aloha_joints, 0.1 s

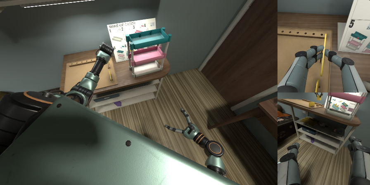R joints -24 12 108 81 -57 -9, 386 -99 36, 46 82 -35, 89 -40 23, 126, tips 0 -75 146, 12 74 147, -12 74 147. L joints 23 30 80 -3 -73 131, 620 561 113, 44 52 -73, 72 -69 -6, 0, tips 0 8 145, 12 -6 146, -12 -7 146. Torso joints 711. Base. Camera 114 31 677, 47 22 -86, 43 -90 0
[0.394, 0.515, 1.398, -0.045, -1.268, 2.286, 0.00, 0.000, 0.008, 0.145, 0.012, -0.006, 0.146, -0.012, -0.007, 0.146, -0.424, 0.216, 1.887, 1.420, -0.993, -0.152, 1.00, 0.000, -0.075, 0.146, 0.012, 0.074, 0.147, -0.012, 0.074, 0.147, 0.711, 0.000, 0.000, 0.000]

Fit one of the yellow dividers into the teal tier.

[0.468, 0.485, 1.476, -0.071, -1.418, 2.250, 0.00, 0.000, -0.011, 0.134, 0.012, 0.008, 0.139, -0.012, 0.008, 0.139, -0.424, 0.216, 1.887, 1.420, -0.993, -0.152, 1.00, 0.000, -0.075, 0.146, 0.012, 0.074, 0.147, -0.012, 0.074, 0.147, 0.711, 0.000, 0.000, 0.000]
